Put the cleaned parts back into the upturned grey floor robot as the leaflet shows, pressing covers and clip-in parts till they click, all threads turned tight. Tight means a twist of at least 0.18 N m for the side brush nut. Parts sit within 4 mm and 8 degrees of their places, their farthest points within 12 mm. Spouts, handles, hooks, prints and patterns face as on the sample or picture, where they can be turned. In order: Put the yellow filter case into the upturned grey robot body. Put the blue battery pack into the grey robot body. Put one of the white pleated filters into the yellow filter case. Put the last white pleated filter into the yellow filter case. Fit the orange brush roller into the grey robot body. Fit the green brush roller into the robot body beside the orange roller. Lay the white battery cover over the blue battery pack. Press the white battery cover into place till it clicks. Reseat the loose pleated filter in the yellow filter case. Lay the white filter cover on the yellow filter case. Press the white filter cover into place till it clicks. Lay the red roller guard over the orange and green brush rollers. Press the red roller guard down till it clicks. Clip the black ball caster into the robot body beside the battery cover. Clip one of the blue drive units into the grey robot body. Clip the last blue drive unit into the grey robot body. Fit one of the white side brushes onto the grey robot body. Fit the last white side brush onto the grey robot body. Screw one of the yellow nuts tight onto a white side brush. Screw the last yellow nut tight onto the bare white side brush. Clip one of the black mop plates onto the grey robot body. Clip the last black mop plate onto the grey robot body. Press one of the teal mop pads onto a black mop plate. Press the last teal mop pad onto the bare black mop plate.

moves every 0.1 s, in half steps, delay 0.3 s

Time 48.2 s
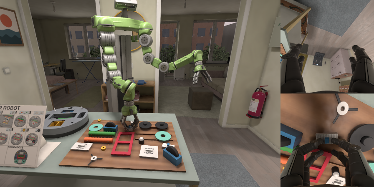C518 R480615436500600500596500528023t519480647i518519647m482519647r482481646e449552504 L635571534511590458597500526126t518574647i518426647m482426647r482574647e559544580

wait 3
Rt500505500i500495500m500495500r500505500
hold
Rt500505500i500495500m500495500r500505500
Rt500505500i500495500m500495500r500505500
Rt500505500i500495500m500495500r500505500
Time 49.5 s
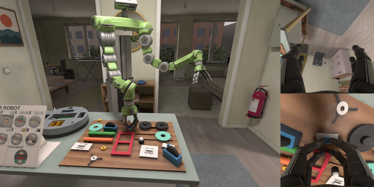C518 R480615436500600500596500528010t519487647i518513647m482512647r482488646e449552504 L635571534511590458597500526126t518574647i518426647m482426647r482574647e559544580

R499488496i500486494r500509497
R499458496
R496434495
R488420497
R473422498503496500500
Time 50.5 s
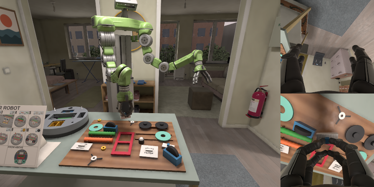C518 R473592436500600499595500532007t519489646i518511646m482506644r482494644e447547504 L635571534511590458597500526126t518574647i518426647m482426647r482574647e559544580

R403502501501464502500
R397506503501464502500
R396506501501464502500
R396506501501464502500
R396506501500464500500
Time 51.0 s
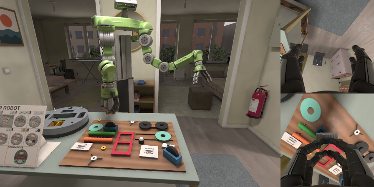C518 R450588438500600500580500561007t519489646i518511646m482506644r482494644e439545508 L635571534511590458597500526126t518574647i518426647m482426647r482574647e559544580

R397508503500466500500
R396506501500466503500
R396506501500464503500
R396504501501464502500
R396504501501464502500
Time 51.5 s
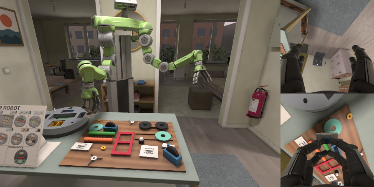C518 R421589439501600500556500583007t519489646i518511646m482506644r482494644e430543511 L635571534511590458597500526126t518574647i518426647m482426647r482574647e559544580

R394504499500464503500
R396506501500464503500
R396506501501464502500
R397506500500464500500
R407510500498466501500
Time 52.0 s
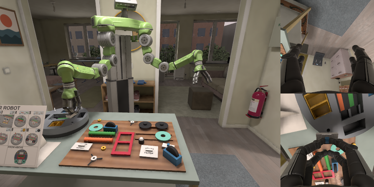C518 R393588441500600500525500597007t519489646i518511646m482506644r482494644e421539508 L635571534511590458597500526126t518574647i518426647m482426647r482574647e559544580

R427518500500470503500
R449532498500480503500
R465550496
R478550497
R489528496
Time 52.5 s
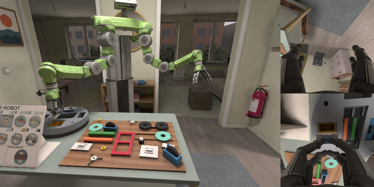C518 R369590442500600500494500600007t519489646i518511646m482506644r482494644e410535503 L634571534511590458597500526126t518574647i518426647m482426647r482574647e559544580

R496512495500500500500
hold
hold
hold
hold
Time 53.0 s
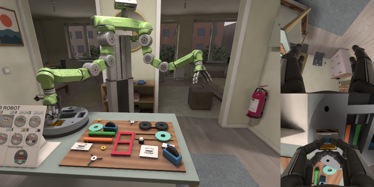C518 R365597442500600500492500600007t519489646i518511646m482506644r482494644e408537502 L635571534511590458597500526126t518574647i518426647m482426647r482574647e559544580

R498504494
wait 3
R496512495
R495516496500498497500
R494518495501498494500
R494520495501500494500
R496520495499500496500
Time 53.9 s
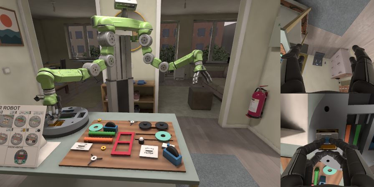C518 R365598442500600500492500600007t519489646i518511646m482506644r482494644e408537502 L635571534511590458597500526126t518574647i518426647m482426647r482574647e559544580

R498522497
R498524497
R496524495
R498518494
R498512494
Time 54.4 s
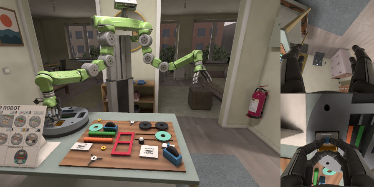C518 R365602442504600500492501600007t519489646i518511646m482506644r482494644e406538502 L634571534511590458597500526126t518574647i518426647m482426647r482574647e559544580

hold
hold
R496524495502500499500
R496540495
R498544494
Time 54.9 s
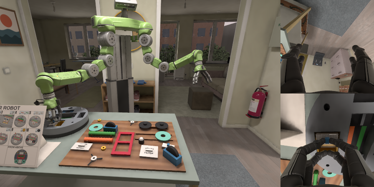C518 R365604442504600499492501600007t519489646i518512646m482506644r482494644e406538501 L635571534511590458597500526126t518574647i518426647m482426647r482574647e559544580

R499538496
R498526497
hold
hold
Rt500505498i500493497m500496498r500504498
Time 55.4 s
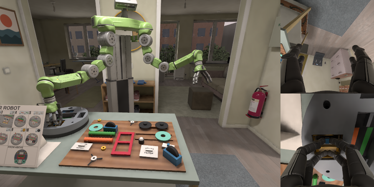C518 R365610442504600500492500600006t519489646i518512646m482506644r482494644e405540501 L635571534511590458597500526126t518574647i518426647m482426647r482574647e559544580

Rt500501500i500500501m500499500r500501500
Rt500499500i500501500m500501500r500499500
Rt500498500i500502500m500501500r500498500
Rt500498500i500503500m500502500r500498500
Rt500497500i500504500m500503500r500497500
Rm500502500r500498500
Rt500497500i500505501
R498496497e509494518 Le504500509
R498466497t500497501i500506502
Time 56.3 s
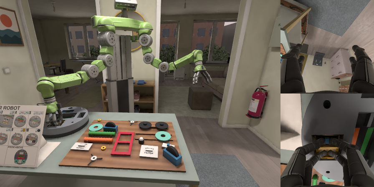C518 R365610442504600500492500600010t519487646i518512645m482509645r482491645e406540501 L635571534511590458597500526126t518574647i518426647m482426647r482574647e559544580

R498436497t500500501m500501500r500499500
R499418498i500500501m500504501r500496501
R502412499i500499500m500505501r500495501
R503412500t500499500r500495502
R503414500t500499500m500503501
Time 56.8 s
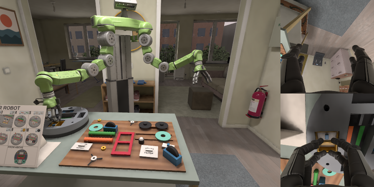C518 R364600442504600500492501600018t519484646i518518647m482510645r482490645e406537502 L634571534511590458597500526126t518574647i518426647m482426647r482574647e559544580

R501412502m500502501r500498501
R502412503
R502412503r500499500
R504412502
R504412502m500501500
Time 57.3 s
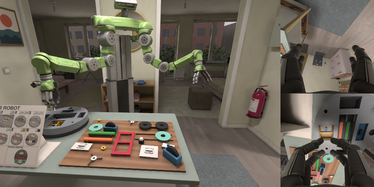C518 R366574444504600499492501600017t519484647i518517647m482515646r482485647e407528503 L635571534511590458597500526126t518574647i518426647m482426647r482574647e559544580

R503422500
R502440499
R500466497e505470514
R498488497
hold
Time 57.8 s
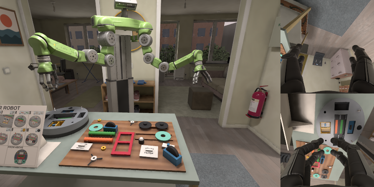C518 R367551446504600499492501600017t519484647i518517647m482516646r482484647e407514503 L635571534511590458597500526126t518574647i518426647m482426647r482574647e559544580

hold
R498506494
B502503505
B509511519
B517520537
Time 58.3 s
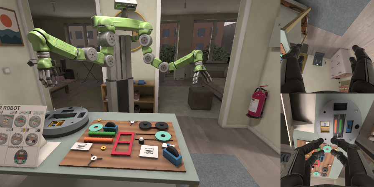C518 R367547446504600500492501600017t519484647i518517647m482516646r482484647e406510502 L634571534511590458597500526126t518574647i518426647m482426647r482574647e559544580

B521526546
B520524543
B514516529
B507508515
B508507516
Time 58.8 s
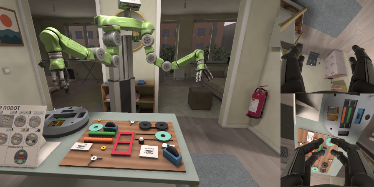C518 R394547436504600500481500598017t519484647i518517647m482516646r482484647e424510497 L650571552516590460593500537126t518574647i518426647m482426647r482574647e569544588

B517512531
B524518544
B526519545
B521515534
B511508517
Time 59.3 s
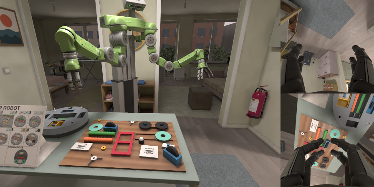C518 R415548428506600501471501596017t519484647i518517647m482516646r482484647e442510491 L659568569521590461589499546126t518574647i518426647m482426647r482574647e577545597

B509505514
B517508526
B527512542
B529513546
B526511538
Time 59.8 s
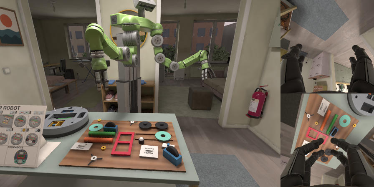C518 R447547420504600501461501592017t519484647i518517647m482516646r482484647e465510486 L674571586524590463584500555126t518574647i518426647m482426647r482574647e587545606

B516506520
hold
hold
hold
hold
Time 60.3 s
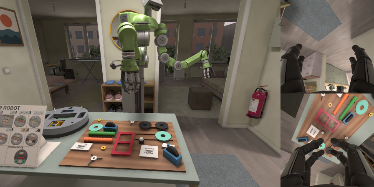C518 R485547411502600502450499587017t519484647i518517647m482516646r482484647e492510481 L689574604526591467577501564126t518574647i518426647m482426647r482574647e598544616

hold
hold
hold
hold
hold
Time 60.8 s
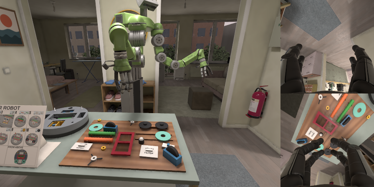C518 R477547413505600502450501587017t519484647i518517647m482516646r482484647e490510481 L682570605529590467576500564126t518574647i518426647m482426647r482574647e596544616

R489506496 L490496497
R496508498 L494504499
R503516498e504508509 L502518499e505510504
R508528497e503520508 L506532498e505524504
R506540495e500530507 L508542497e504534505
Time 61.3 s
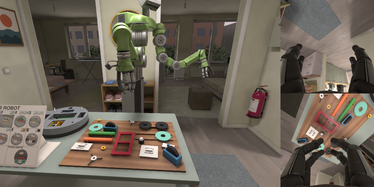C518 R479548412504600502451501587017t519484647i518517647m482516646r482484647e491510481 L684571604528590467577500564126t518574647i518426647m482426647r482574647e596545615

R502550493e500536507 L504546495e501538504
R498556494e500542507 L499550496e498542504
R496554495e502542509 L498548497e500544503
R498552494e502540509 L499548498e501544504
R502548496e502536509 L500548497e502542503
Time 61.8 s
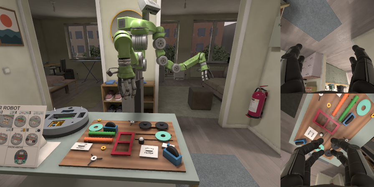C518 R480557413504600502450500587017t519484647i518517647m482516646r482484647e491518481 L685581605528590466577500564126t518574647i518426647m482426647r482574647e596552616

R503546498e502536509 L503546498e502540503
R502546496e502536509 L503544498e502540503
R499548496e500536507 L500544497e502540503
R499548496e500536507 L500544497e501540504
R499546496e500536507 L500544497e502540503
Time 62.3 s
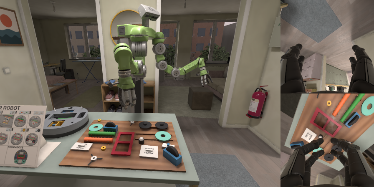C518 R479569412504600502451501587017t519484647i518517647m482516646r482484647e491531481 L685593605528590467577500564126t518574647i518426647m482426647r482574647e596564616

R500548497e502536509 L500546497e502540503
R502546496e502534509 L500544497e502540503
R502548496e500536507 L500546497e502540503
R499546496e500536507 L500544497e502540503
R499548496e500536507 L500544497e502540503
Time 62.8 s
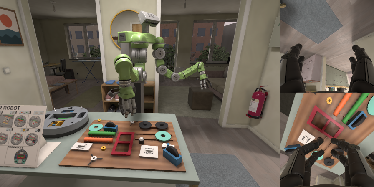C518 R479581412504600502451501587017t519484647i518517647m482516646r482484647e491543481 L684605605528590467577500564126t518574647i518426647m482426647r482574647e596576616

R499544496e500534507 L500542497e504538505
R500536497e500526507 L500534497e505534504
R502524496e500516507 L502522499e505526504
R502514496 L502512499
hold
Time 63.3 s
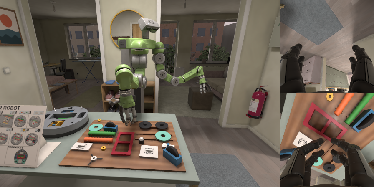C518 R479592412504600502450500587017t519484647i518517647m482516646r482484647e491554481 L684616605528590467577500564126t518574647i518426647m482426647r482574647e596588616

hold
hold
hold
R515506486501520504500t500498500i500502500m500502500r500497500
R529504478500540507500t500497500i500503500m500503500r500496500
R536504475502550509500t500497500m500503500 L502504496
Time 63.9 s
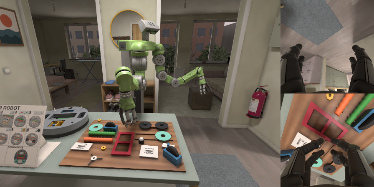C518 R479594412504600502451500587017t519484647i518517647m482516646r482484647e491557481 L684617605528590467577500564126t518574647i518426647m482426647r482574647e596591616

R539506476502556509500
R541506474502558509500e522488489 Le502500503
R541506474502556509500e522480489
R542506476500556510500e523478488 Le501500504
R540506477500558510500e523480488
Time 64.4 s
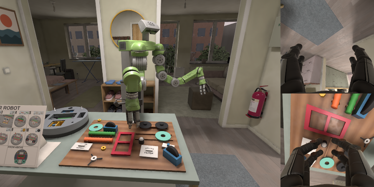C518 R486594408499600502484498599023t519481647i518519647m482519646r482480647e495559477 L685618605528590467577500564126t518574647i518426647m482426647r482574647e597591616

R542504479502558509500
R542504479502558509500
R543506478500558510500
R542506479502556509500
R541504482505556506500
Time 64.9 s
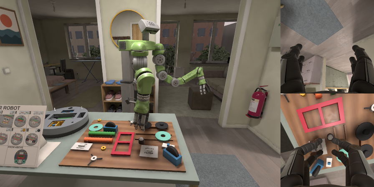C518 R497594403492599506537497593023t519480647i518520647m482520646r482480647e501555471 L685617605528590467577500564126t518574647i518426647m482426647r482574647e597591616

R542504483507558502500
R542506483508558501500
R542506486508556501500
R543504488508556501500
R543504490508558501500
